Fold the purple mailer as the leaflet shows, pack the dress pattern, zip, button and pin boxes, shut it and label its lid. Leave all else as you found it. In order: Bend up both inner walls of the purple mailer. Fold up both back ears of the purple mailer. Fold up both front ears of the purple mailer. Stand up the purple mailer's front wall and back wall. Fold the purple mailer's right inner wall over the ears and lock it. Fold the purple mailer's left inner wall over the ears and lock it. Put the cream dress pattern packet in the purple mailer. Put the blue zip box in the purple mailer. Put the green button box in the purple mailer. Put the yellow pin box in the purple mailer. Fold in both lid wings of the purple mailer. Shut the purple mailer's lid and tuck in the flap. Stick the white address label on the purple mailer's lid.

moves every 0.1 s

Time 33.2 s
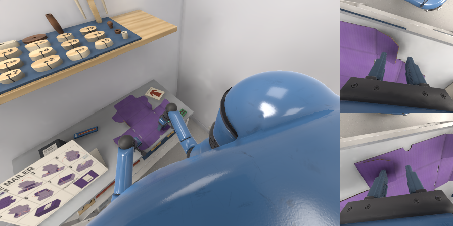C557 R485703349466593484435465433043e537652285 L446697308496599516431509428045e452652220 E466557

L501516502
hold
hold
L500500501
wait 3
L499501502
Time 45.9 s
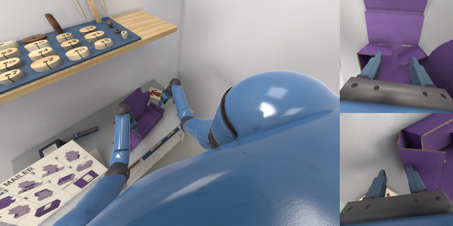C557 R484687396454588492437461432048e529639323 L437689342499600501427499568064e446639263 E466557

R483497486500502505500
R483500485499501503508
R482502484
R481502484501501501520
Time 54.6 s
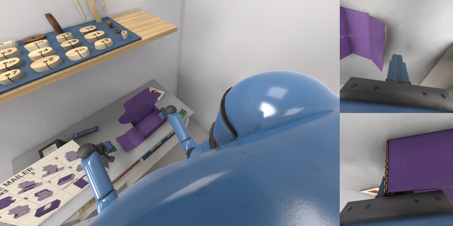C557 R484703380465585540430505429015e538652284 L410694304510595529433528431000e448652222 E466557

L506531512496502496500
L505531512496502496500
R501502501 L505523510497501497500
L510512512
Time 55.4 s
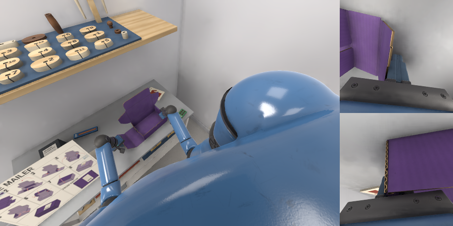C557 R484703380465585540430505429015e537652284 L421705318516596523432527431000e445650231 E466557

L517494518501500500514
L512486512504499504500
L507478508507497507532
L506476508507497506500
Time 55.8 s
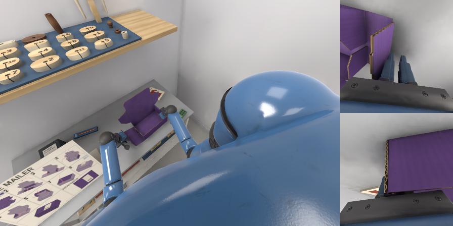C557 R484703380465585540430505429015e538652284 L425698322508595530433527431021e447651231 E466557

L506478512506498503533
L504483515506499501500
L501487517508498500500
L500489517508498500500
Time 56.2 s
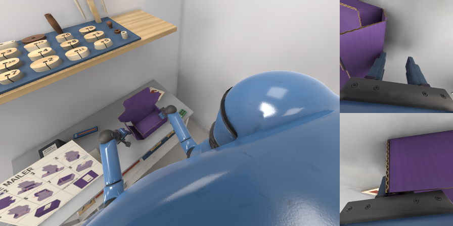C557 R484703380466585540429505429015e537652284 L426690328506592539434533433047e447651230 E466557

L503490514508498500500
L509491514507498499500
L513493514507498499500
L515495515505499499500
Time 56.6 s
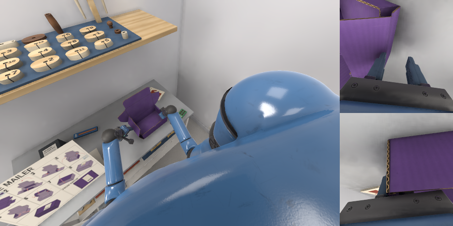C557 R484703380465585540430505429015e537652284 L431687334505587549436540435047e448651230 E466557

L516498516503500498509
L516500517502499499500
L516500518502499501521
L516499520502499501500
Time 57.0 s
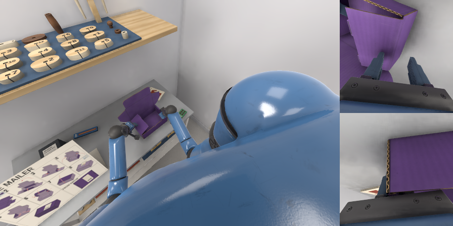C557 R484703380466585540430505429015e538652284 L438686342505586551436542436063e449650234 E466557

L515500521501499501500
L510504518500499504500
L506508512499499508496
L503512506496497513500
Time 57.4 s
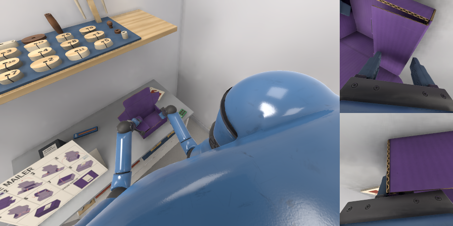C557 R484703380466585540430505429015e537652284 L442689349496586550434536434068e450649240 E466557

L502514502495497518488
L501516501495498520500
L500518499494498519480
L500522496491499517500
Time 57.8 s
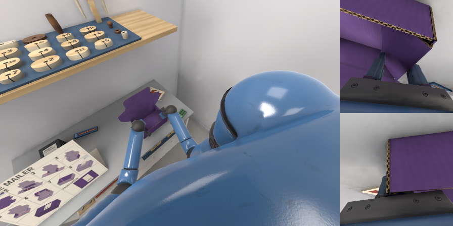C557 R484703381465585540430505429015e537652284 L441695349468585542430508429050e454648244 E466557

L500526496489500514490
L499520496493500508480
R498502500 L500509498498500502468
L499505498
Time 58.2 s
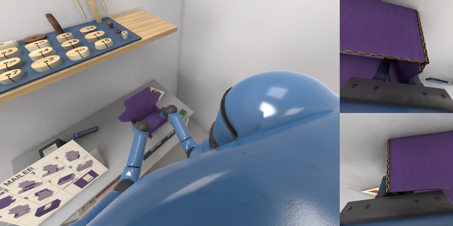C557 R485703381465585540430505429015e538652285 L440700346460585535429495430027e455647247 E466557

L497505497500499500490
L495505495499498501490
L494504494498498502490
L495503495498498502491
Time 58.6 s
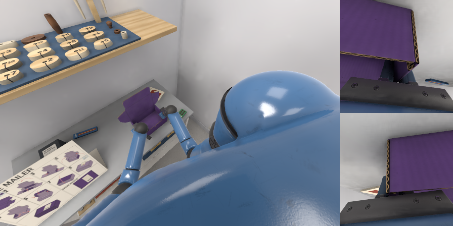C557 R484702380465585540430505429015e537652284 L438701344461585536428496430018e454648243 E466557

L496503496499498501492
L496502498499498501492
L496502498498498502493
L497502499498498502493
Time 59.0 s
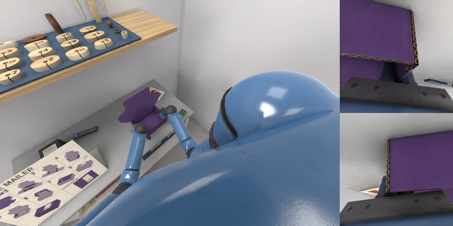C557 R484702380465585540430505428015e537652284 L438701344461585535429496430014e454648243 E466557

L497502499499498501493
L497502499499499501500
hold
hold
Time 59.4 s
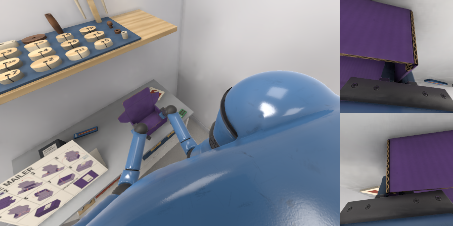C557 R484702380465585540430505429015e537652284 L438701343461585536429496430014e454648243 E466557

hold
hold
L497507499499498501506
L497512499498498502500
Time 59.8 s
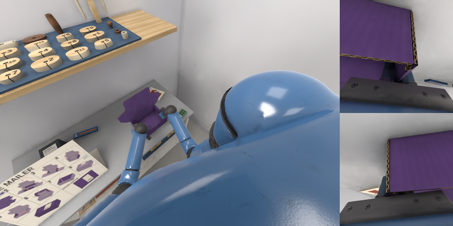C557 R484703380465585540430505429015e537652285 L438701344461585536428497430014e454648244 E466557

L496516498496498504500
L496520497494498505500
L495519497494498506506
L495519497494498507510
